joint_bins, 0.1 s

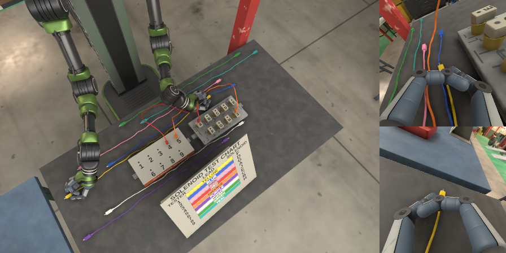R joints 21 21 80 -22 -54 118, 624 -591 843, -1 -88 -47, -90 -20 39, 1, tips 0 -19 145, 12 -21 98, -12 18 146. L joints -24 18 86 -48 -82 157, 588 202 844, -2 88 -47, 90 -18 -39, 1, tips 0 19 146, 12 22 98, -12 -18 146. Torso joints 538. Base. Camera 1035 -244 1979, -30 23 -93, 58 81 1

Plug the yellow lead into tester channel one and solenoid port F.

128 128 128 128 128 128 2 128 128 128 128 128 128 128 128 128 128 128 128 128 128 128 1 128 128 128 128 128 128 128 128 128 128 128 128 128
